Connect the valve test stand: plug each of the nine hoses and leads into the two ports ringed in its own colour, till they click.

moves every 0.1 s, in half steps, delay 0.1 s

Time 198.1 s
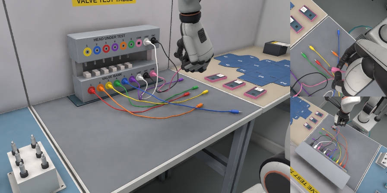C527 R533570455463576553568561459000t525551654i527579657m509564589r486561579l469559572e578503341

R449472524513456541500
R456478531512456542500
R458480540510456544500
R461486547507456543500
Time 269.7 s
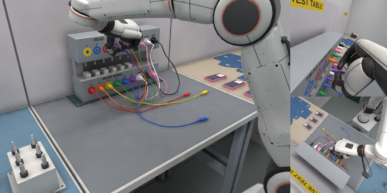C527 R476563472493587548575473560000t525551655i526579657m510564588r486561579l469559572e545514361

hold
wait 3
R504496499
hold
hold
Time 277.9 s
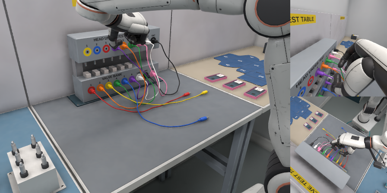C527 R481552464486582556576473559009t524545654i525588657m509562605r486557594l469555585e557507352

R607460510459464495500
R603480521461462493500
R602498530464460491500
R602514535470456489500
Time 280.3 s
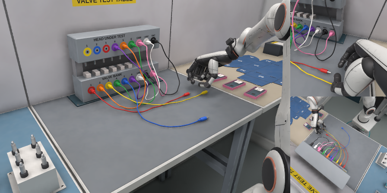C527 R556606487460587470439500579009t524545654i525588657m508562605r486557594l469555585e589519387

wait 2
R497498497
hold
R497498497
hold
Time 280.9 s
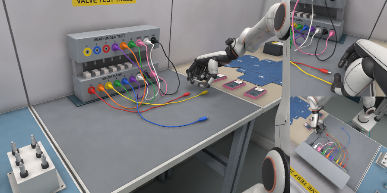C527 R556606487460587469439500579009t524545654i525588657m508562605r486557594l469555585e589519387

hold
R484506487500498500500
R464512475
R452520467500498500500
R454524466500498500500t500503500i500497500
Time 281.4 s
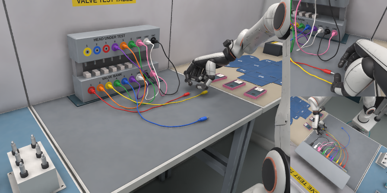C527 R552608485461586469438500579009t524545654i525588657m508562605r486557594l469555585e587518386

R467530476500498500500t500505500i501495500
R485532489i501495500
R496524495t500503501i501495500
R500514497t500502501i500495500
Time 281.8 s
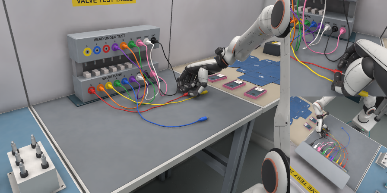C527 R545614480461587468437500578003t525549654i526584657m509562605r486557594l469555585e585517384

Rt500503500i500495500
Rt499503500i499500500
Rt500504498i501494498m500500499r500500499l501501498
Rt501510495i502489494m500500496r500500496l501501496
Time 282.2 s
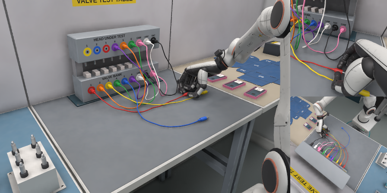C527 R545615480461587469437500578000t525550655i526581657m509562605r486557594l469555585e585517385

Rt501513494i503485493m500500495r500500496
R500502497t501511495i502488494m500500495r500500496l501501496
R500494497t500510496i501490495m500500496r500500496l501501496
R500486497m500500496r500501496
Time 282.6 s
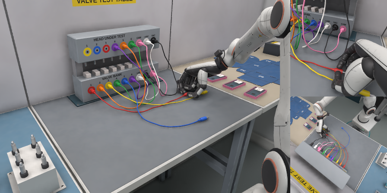C527 R545616480461587469437500578000t525552654i527579656m509562600r486557589l470556581e585517385

R502476499t500508497i501492496m500500496r500501496l500501497
R502466499t500505498i501495498m500500496r500501496l500501497
R503456495503498503500t501503499m500500496r500501496l500501497
R514442483507496518500i501495498m500501496r500501496l500501497
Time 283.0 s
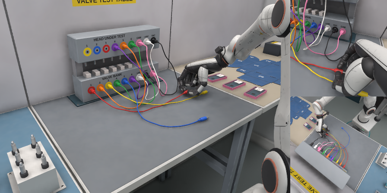C527 R545611480461587469437500578000t524551654i526580656m509562594r486558584l470558576e585516383

R528436464512494534500t501505498r499501497
R531448431518492550500i501494497m500502498r499502498l500501498
R519466404517490556500t500507497i501493497
R494488386508484538500t501508497m500501499r500502499
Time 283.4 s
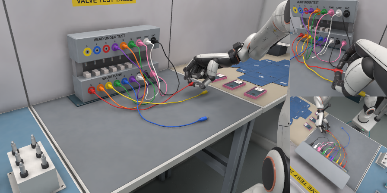C527 R548599472444579475437478574000t525551655i526579657m509563590r486559580l469559573e589512376

R468506379499478511500i502492496
R445524380493476485500t502509496i502491495
R433536387489476465500t501509496
R427548399490476454500
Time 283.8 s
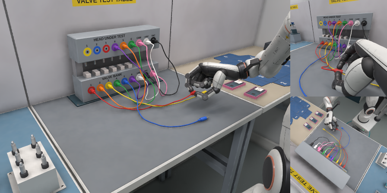C527 R543599447439573470431469565000t524551654i526579657m509564589r486561579l469560572e587508365

R430554412492480452500t501507497i501493497
R448552437495486465500t500502499i500498499
R469542466498492481500t500499500i500501500
R487528485499496493500t500498500
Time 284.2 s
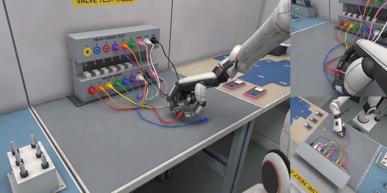C527 R530611428469586459417497556000t524551654i526579657m509564589r486561579l469560572e580504352

R496512495t500498500i500502500
R502504499t500497500i500503500
Rt500494500i499508500m500499502r500499502l500499502
Rt500493500m500499508r500496505
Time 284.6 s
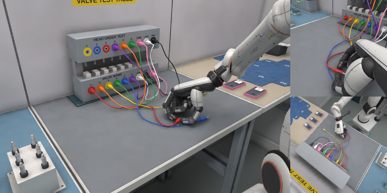C527 R528615426473586458416500554003t524548655i526581657m509564589r486561579l469560572e579505353

Rm500497511r500498508l501497507
Rt500496501m500499510r500499506l501499504
Ri499501500m500500507r500500503l501498507
Rm500500503r500500503l501499506
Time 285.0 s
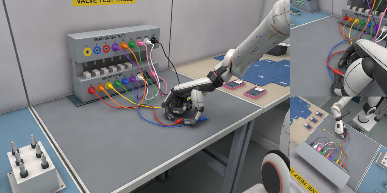C527 R528615426472586458416500554012t524542654i525588657m509561600r486558587l469557578e579505353

R501500502m500500503r500500503l501498504
Rt500500501r500500503l500500502
Rt500503499i500499499r500500504l500500501
Rt500506498i501496498m500500498r500500501l501501499
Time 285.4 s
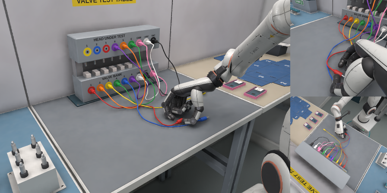C527 R528615426472586458416500554013t525541655i525589656m509561605r486557591l470555584e579505353

Rt500509497i501492497m500500495r500500496l501501496
Rt500509497i501492497r500500496
Rt499498502i499503502m500500503r500500503l500500502
R500500497i499506503m500500503r500500503l500500503
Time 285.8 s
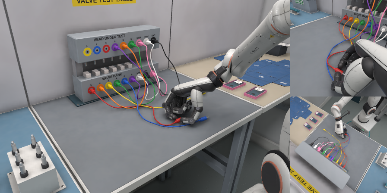C527 R528615426472586458416500554001t525550652i526582654m509561600r486557589l470556581e579505353

Rt499493503i499506502m500500503r500500503
Rt500496501m500501502r500500502l500499501
hold
hold
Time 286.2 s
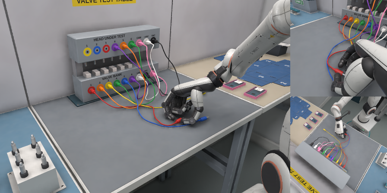C527 R528615426472586458416500554009t525545654i525588656m509561604r486557593l470556584e579505353

hold
R500492500i500500501
R500484500t499499501
R500470500i500499500
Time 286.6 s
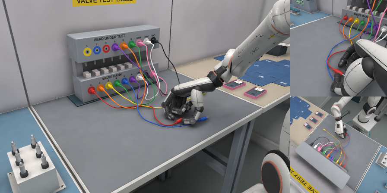C527 R528615426473586458416500554011t525544655i525589657m509562605r486557594l469555584e579505353

R501460502500502497500t500501500
R502456506500520490500
R502458512497538484500
R503466513496546480500
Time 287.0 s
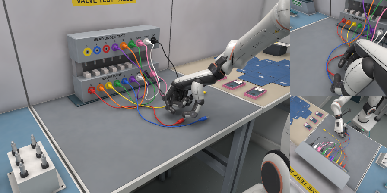C527 R529607427473587459420503560010t524544655i525589657m509562605r486557594l469555584e580504346

R503476513495550478500t500501500
R502482512493550479500
R500486510493548482500
R499490508493548482500
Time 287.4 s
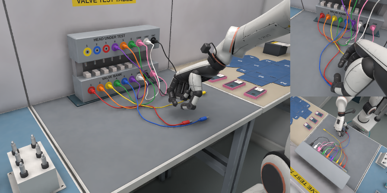C527 R529602430472589465448517584010t524545655i525589657m509562605r486557594l469555584e581503331

R498492504493548485500
R497492503491550489500
R498494501491552489500
R500496500491552492500
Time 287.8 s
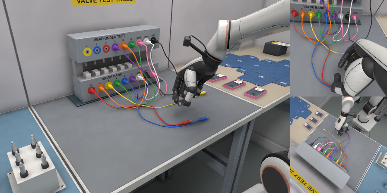C527 R529600431469590469485527595009t524545655i525589657m509562605r486557594l469555584e583504324

R499496498492554494500
R496496495493556495500
R496498493495558497500
R497498490496560498500
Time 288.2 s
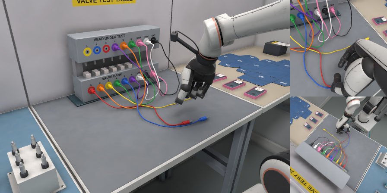C527 R528599431462590478526533591009t524545655i525589657m509562605r486557594l469555584e587505321

R495500488499560498500
R494500487502560499500
R493502485504560499500
R492504484506562498500
